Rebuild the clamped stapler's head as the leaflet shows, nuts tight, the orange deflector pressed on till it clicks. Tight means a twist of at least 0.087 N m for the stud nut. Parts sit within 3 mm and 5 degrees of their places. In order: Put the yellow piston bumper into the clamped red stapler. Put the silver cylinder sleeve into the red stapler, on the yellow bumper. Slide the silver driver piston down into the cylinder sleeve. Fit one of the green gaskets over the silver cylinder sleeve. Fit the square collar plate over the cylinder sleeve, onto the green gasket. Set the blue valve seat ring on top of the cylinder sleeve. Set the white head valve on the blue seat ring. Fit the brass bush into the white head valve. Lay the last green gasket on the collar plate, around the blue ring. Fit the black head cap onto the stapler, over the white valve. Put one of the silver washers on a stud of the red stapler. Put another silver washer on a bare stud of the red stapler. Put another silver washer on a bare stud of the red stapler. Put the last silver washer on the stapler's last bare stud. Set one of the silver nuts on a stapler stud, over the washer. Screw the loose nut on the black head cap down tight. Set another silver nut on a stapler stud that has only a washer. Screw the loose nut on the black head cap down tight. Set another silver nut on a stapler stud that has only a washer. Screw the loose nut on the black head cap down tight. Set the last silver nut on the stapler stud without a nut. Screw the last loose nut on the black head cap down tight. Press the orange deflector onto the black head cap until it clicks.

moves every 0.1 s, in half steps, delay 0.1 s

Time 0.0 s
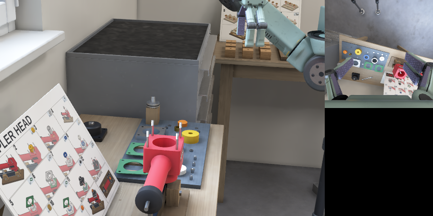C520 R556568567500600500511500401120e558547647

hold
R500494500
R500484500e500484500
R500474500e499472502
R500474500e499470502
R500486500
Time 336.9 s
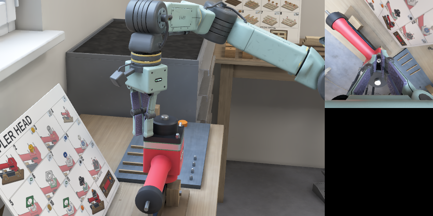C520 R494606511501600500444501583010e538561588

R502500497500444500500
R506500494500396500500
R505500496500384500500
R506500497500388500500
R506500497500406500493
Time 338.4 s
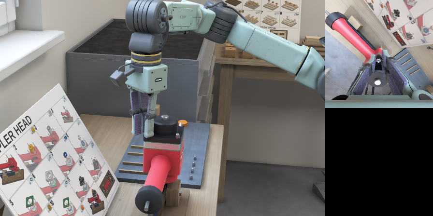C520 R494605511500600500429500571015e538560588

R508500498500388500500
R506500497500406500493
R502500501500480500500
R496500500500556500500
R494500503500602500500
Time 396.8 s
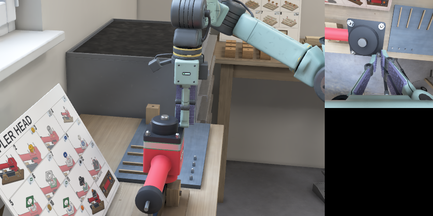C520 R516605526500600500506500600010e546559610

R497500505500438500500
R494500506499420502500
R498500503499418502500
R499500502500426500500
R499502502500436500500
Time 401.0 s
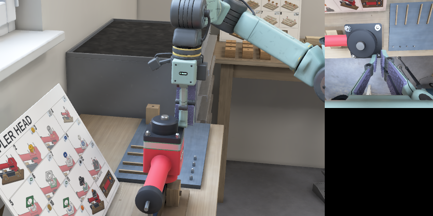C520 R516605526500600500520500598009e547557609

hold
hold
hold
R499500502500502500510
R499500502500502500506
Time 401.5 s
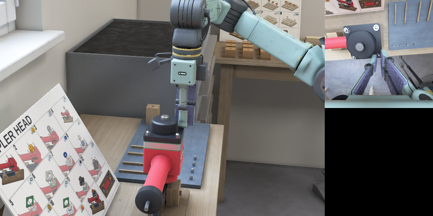C520 R516605525500600500524500597009e548557609

hold
hold
hold
hold
R501488498
R501474498
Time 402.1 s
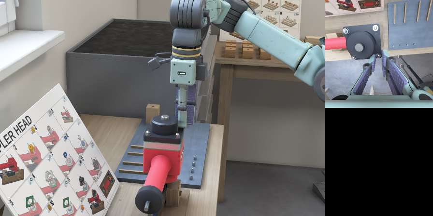C520 R516605526500600500525500597016e548557610

R500452500
R500436504
R502422517
R501418535500498500529
R501432565e528486535
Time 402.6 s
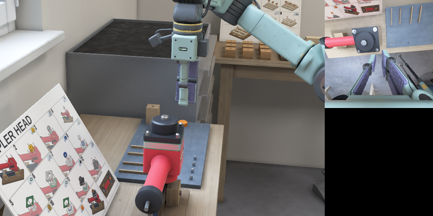C520 R516590528500600500524500597016e550551608

R502456592e536502558
R504486613e543518578
R505510623501498498500
R504528625501496498500
R503540622
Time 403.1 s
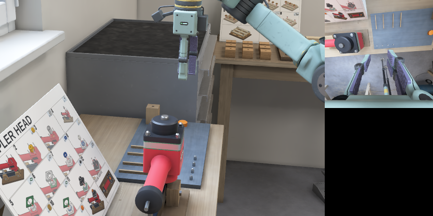C520 R517584554500600499523501597045e560553624

R504548620503496499500
R505552616503496499500e574528568
R504556613e578522561
R504558613500496500500e582516554
R503564610500496500500e579518548
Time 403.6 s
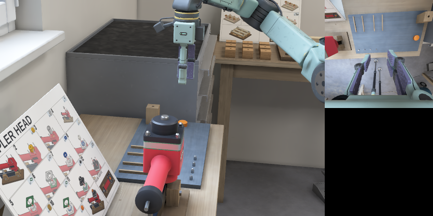C520 R518597584500600500520500598045e578562643

R503568610500496500500
R503568606502496501500e565532535
R504570604e566518526
R505572600502498501500e559520522
R504576601500498500500
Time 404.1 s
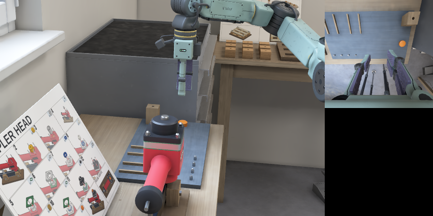C520 R520615612500600500516500599045e597569654

R501578598500498500500
R503582594502498501500
R503578578502498501500
R503568559
R500552537
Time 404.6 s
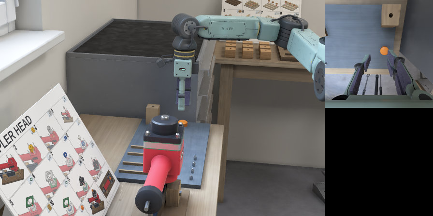C520 R521635635500600499514501599045e607580659

R501536519
R501516505
R500504500
R500500500
hold
hold
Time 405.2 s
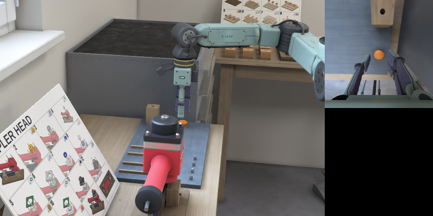C520 R521642639500600500514500599045e609584659

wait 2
R503508499
R505516499
R505526499
R504532500
R502530501
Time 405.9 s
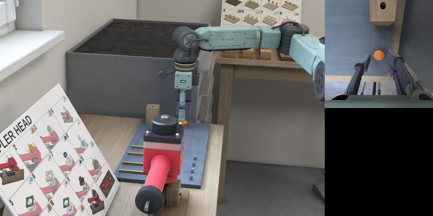C520 R522645639500600500515500599044e610586660

R500522500
R500512500
hold
hold
R500500500500500500479
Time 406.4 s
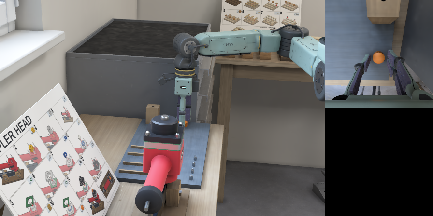C520 R522650639500600500514500599045e610588660

hold
hold
hold
hold
hold
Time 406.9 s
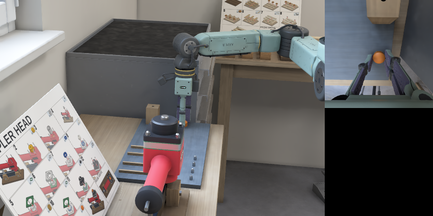C520 R522650639500600500515500599031e610588660

hold
R500500500500500500490
hold
hold
hold
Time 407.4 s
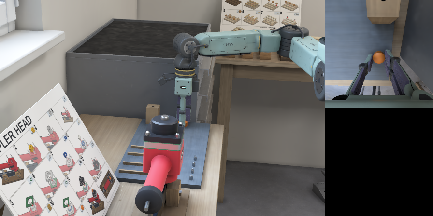C520 R522650639500600500515500599030e610588660

hold
R501486498
R499470495
R497448482500494500500
R496432463500486500500
R493422440500474500500
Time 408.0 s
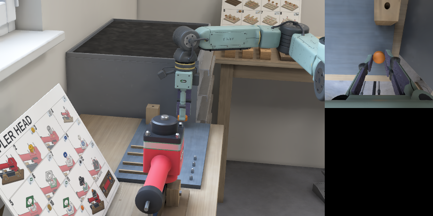C520 R522642636500600500512500599030e610585659

R491426428501462498500
R487434419501450498500
R487442419498442499500e452482486
R490450422498440499500e454492487
R491456428498438499500
